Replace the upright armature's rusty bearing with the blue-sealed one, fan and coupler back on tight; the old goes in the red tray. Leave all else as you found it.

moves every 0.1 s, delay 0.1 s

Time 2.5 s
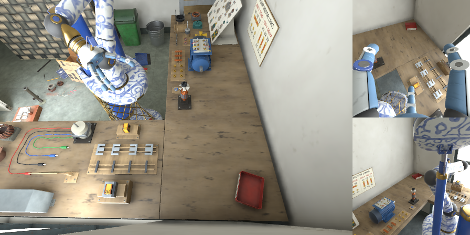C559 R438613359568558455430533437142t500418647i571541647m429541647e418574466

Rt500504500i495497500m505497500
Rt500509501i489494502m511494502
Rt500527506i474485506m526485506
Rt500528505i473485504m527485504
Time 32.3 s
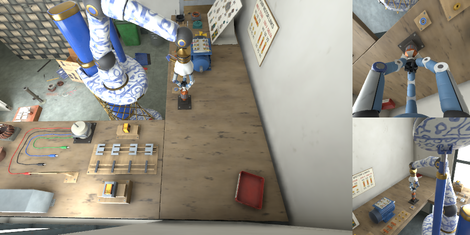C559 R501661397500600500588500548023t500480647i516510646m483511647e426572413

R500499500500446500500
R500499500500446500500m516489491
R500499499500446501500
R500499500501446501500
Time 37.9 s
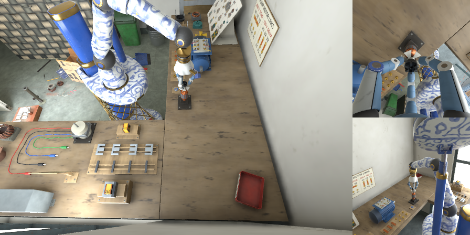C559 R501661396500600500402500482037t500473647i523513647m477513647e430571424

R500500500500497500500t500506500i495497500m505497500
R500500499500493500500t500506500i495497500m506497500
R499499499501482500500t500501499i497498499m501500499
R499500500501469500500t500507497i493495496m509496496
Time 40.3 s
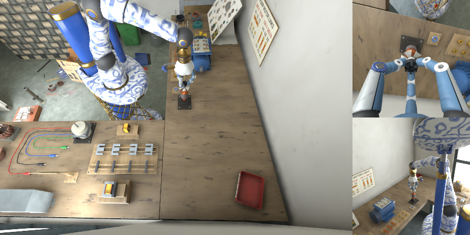C559 R501661396499600500524500597023t500480647i517510646m483509646e425572409

R500499500500443500500
R500498500501444500500
R499499500501447500500
R499500500500455500500
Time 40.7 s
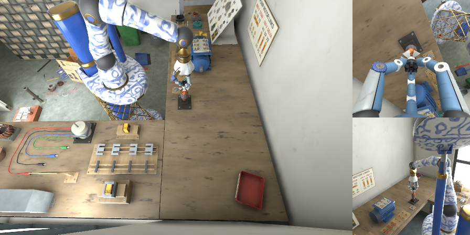C559 R501661396500600500443500582023t500480647i517510646m484510646e424573405

R500498500500471500500
R500496500500486500500i483486489m518490490
R500497500500494500500
hold
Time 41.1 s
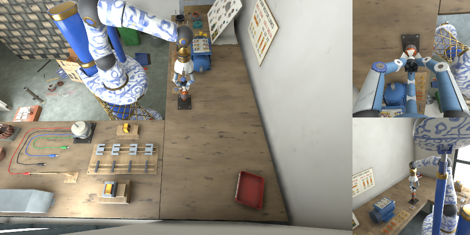C559 R501660396499600500416500554023t500480647i517510646m484510646e424574403

hold
R500489499500501499500
R498480497500502499500
R492481487498504497500m516489490
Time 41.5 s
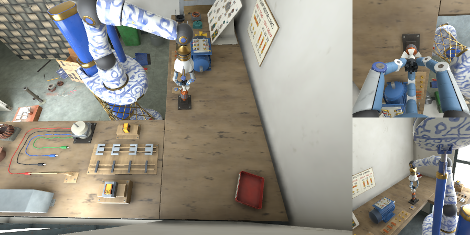C559 R501656396500600500416500554023t500480647i518510646m485510646e423573403

R487488475496507494500
R483494469494511490500
R482499468494515487500
R483505469496519486500
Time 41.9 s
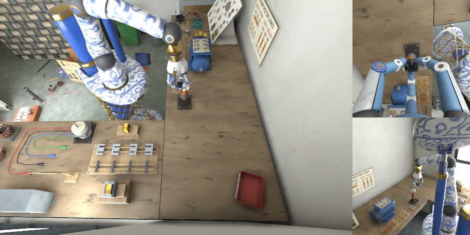C559 R496652385511599492425514564023t500480647i518509646m485509646e414569409

R484511470497522486500i481488489m515489491
R487520475499523490500
R490527483502522494500
R495533489505522498500
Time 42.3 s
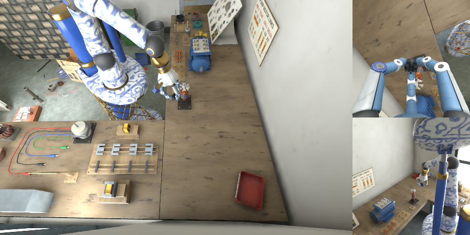C559 R490659373525596484454526585023t500480647i518510646m484509646e407566416

R498535495508522501500
R500537498510522506500
R501537499511521510500
R502536499510518511500
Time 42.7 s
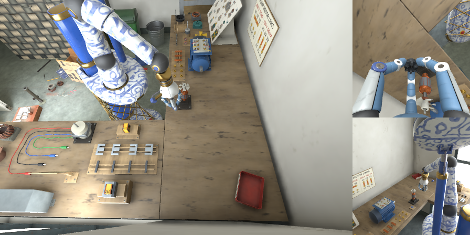C559 R488673371518598488480515597023t500480647i518510646m484509646e413570406

R501535500508514510500
R500536500505509507500
R500536500503505504500
R500528500501502502500
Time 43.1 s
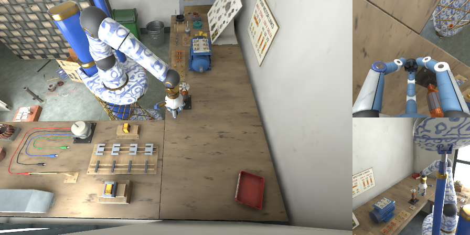C559 R489691371501600499501501600023t500480647i518510646m484509646e425579394

R500520500
R500512500
R500507500
hold
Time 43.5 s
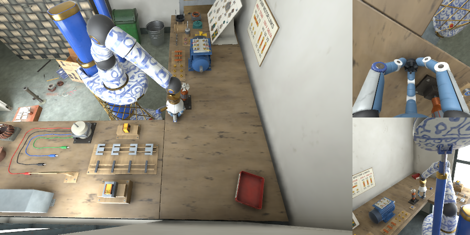C559 R489700371499600500502500600023t500480647i518510646m484509646e430584390

hold
R500500500500501500500t500513494i486489492m511492494
Rt500504499i495496498m504497499
R500499500501501500500t500499500i501500500m499500500
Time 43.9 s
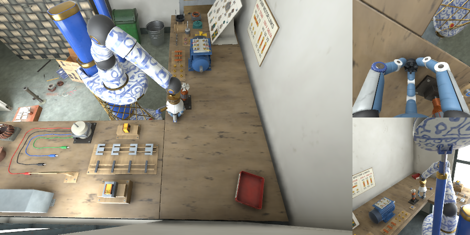C559 R489700371500600499503501600023t500480647i518510646m484509646e430584390

Rt500499500i501501500m499500500
R500500500t500498499i501501499m499501499
R500498501i502501499m498501499
R500488500t500497500i503501500
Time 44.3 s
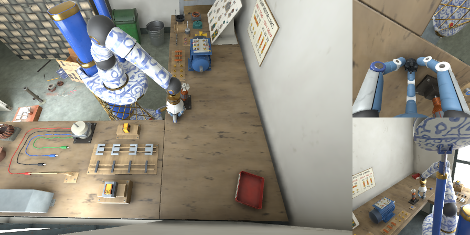C559 R489700371499600500504500600028t500477647i520511646m482510646e430584389

R500476500499500499500i502501500m498501500
R499463500497503495500t500499500m498501500
R499454501494506491500m498501501
R498450501492509486500
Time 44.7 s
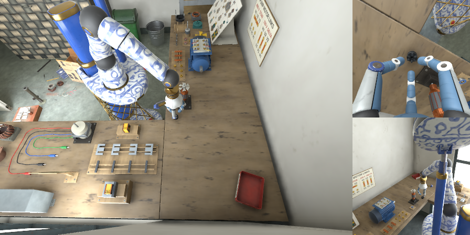C559 R489687371505600497507503600032t500475647i522512646m480511646e425579394

R498449501492513483500
R500450504495515486500m499501500
R504451508500516492500
R511460519505516501500
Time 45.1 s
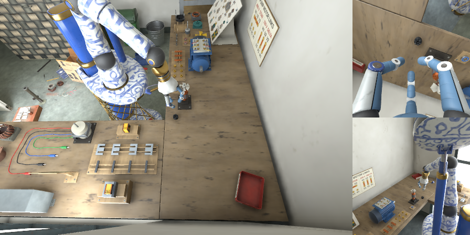C559 R489664372524596484529509595033t500475646i522512646m479512647e411567413

R517471530509516508500
R522483539512514513500
R523496542512511515500
R520512536508507512500
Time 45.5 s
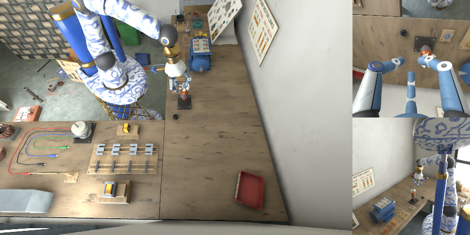C559 R496653386509599493549501587034t500475646i522512646m478513646e414567415

R515523527505504507500
R507524515
R502520504
R500513500
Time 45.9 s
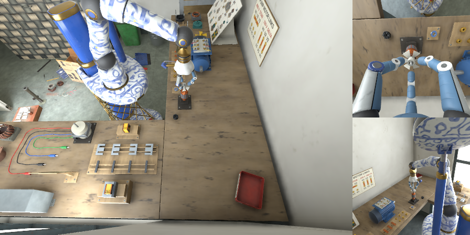C559 R501662396499600499554501584034t500475646i522512646m478513646e425572409

R499507500
R499503500
hold
hold
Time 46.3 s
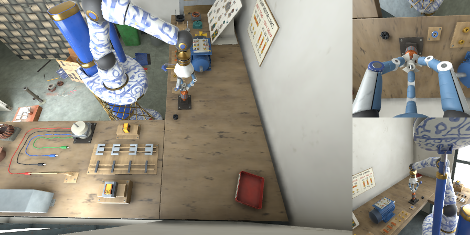C559 R501665396500600499554501584034t500475646i522512646m478513646e426573408

R500500500
Rt500503500i497499500m503498500
Rt500504500i496498500m504498500
R500500499500501500500t500504500m504498500
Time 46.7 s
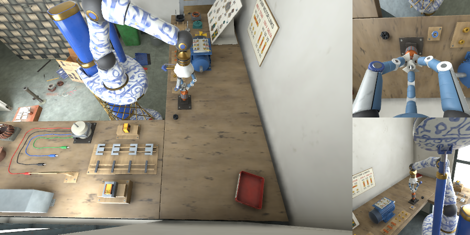C559 R501665396500600500554501584033t500476646i521512646m479512646e426573408

Rt500504500i496498500m504497500
R499501500t500504500i496498500m504497500
Rt500504500i496498500m504497500
Rt500504500i496497500m505497500
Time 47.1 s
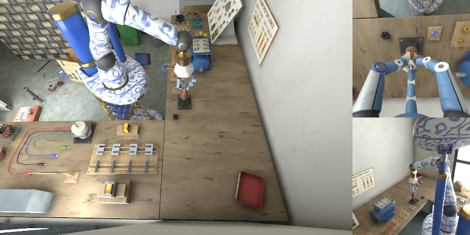C559 R501665396500600500554500584023t500481646i517510647m482510647e426573408

Rt500504500i496497500m506497499
Rt500502500i495497500m506497499
Rt500499500i495497500m506497499
R500501499i494496499m506497499
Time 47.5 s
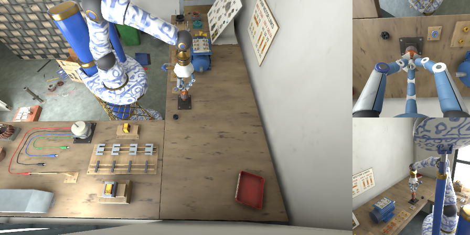C559 R501664396500600500554500584018t500484647i515509648m485509647e426573408

R500497499i493496499m502499499
R499490499i492496499
R500476499t500503499i494497497m506497497
R502469494499501498500t500507497i490494494m511494495
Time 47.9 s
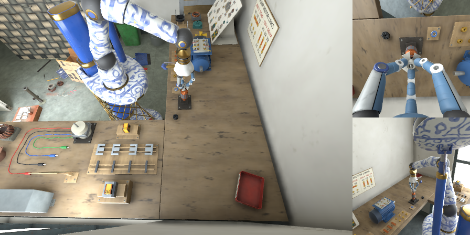C559 R501661396500600500554500584017t500483647i513508649m485509648e425572409

R509475479497502494500t500510496i488493492m514492493
R515485464494503489500i488493492
R517495456492505484500t500510496
R516505456492506482500
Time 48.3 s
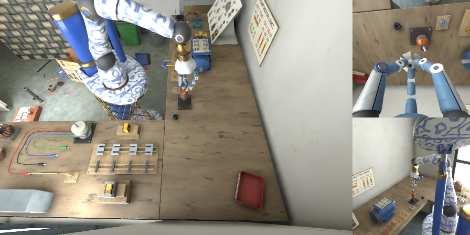C559 R506652385512599493557499582013t500484647i512507647m487507647e422571409

R515518460495507486500
R513531467498508493500
R509542480502509501500
R505548492506508508500
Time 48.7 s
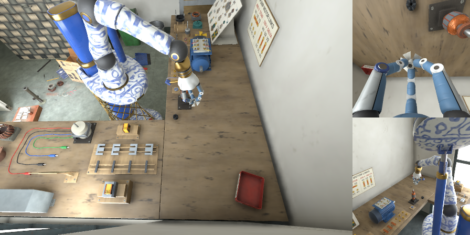C559 R512662369525596486566494575013t500484647i512507647m487507647e423573405

R503552497509507514500
R502552499510506516500
R501550500507505512500
R500544500504503507500t500510495i489493494
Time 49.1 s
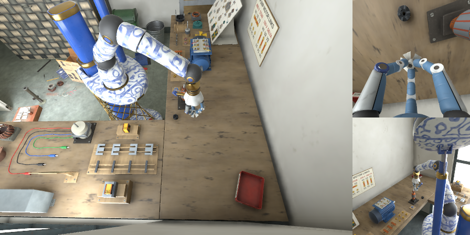C559 R513685368504600498574499567013t500484647i512507647m487507647e438586394

R499532500502501503500
R500521500
R500512501
R499506500
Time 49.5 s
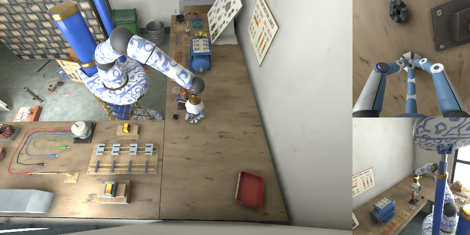C559 R513697368500600500575500566013t500484646i512507647m487508647e445595390

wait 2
R500501500
hold
Rt500506497i493495496m508494496
R500500500500499500500t500501499i498499499m502499499
R500499500t500499500i501500500m499500500
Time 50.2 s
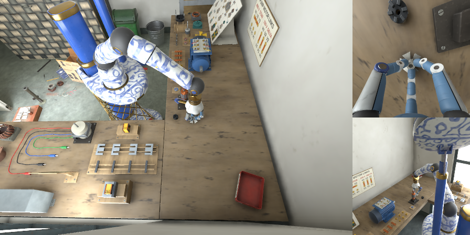C559 R513698368500600500575500566014t500484646i512507648m488508647e446595390

Rt500499500i501501500m499501500
Rt500498500i502501500m498501500
Rt500498500i502501500m498501500
R500497500t500493500i507504499m493503499
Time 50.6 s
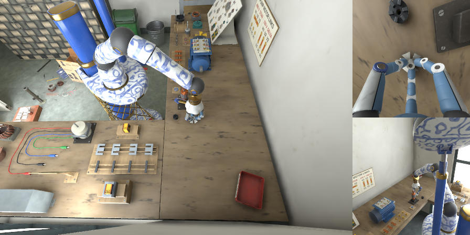C559 R513698368500600500574500567018t500482646i514508648m486509647e445595390

R500487500t500491500i509505499m492504499
R500474500500499499500t500494500
R500462500498498495500m496502500e482480507
R499454501495498491500e473471512
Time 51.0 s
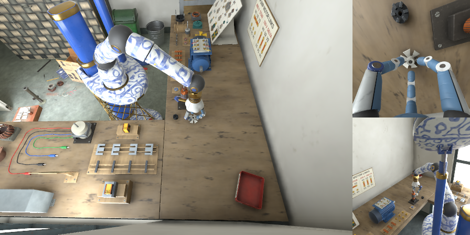C559 R513692368500600500574500567034t500474646i521512647m479513646e444592391

R498450501491497486500
R498451502490495484500
R497451504492494487500
R496453509495494493500
